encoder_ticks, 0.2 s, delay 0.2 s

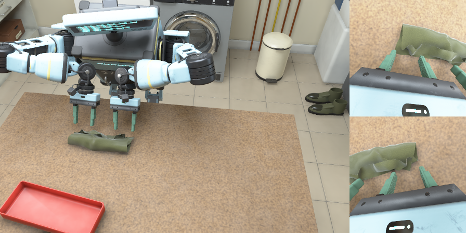R joints 148 26 -104 140 71 -87 -62, 418 -93 48, 54 -4 -84, -6 -100 0, 61. L joints 151 25 -106 137 71 -82 -66, 429 79 48, 54 -1 -84, -2 -100 0, 60. Torso joints 277. Base. Camera 1291 380 995, -71 -8 -70, -12 99 1
3734,2347,868,3639,2861,1055,1347,61,3764,2334,837,3611,2856,1120,1292,60,277,0,0,2048

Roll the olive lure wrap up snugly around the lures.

3764,2398,941,3510,3156,1058,1426,90,3761,2383,935,3482,3144,1076,1361,89,278,0,0,2048
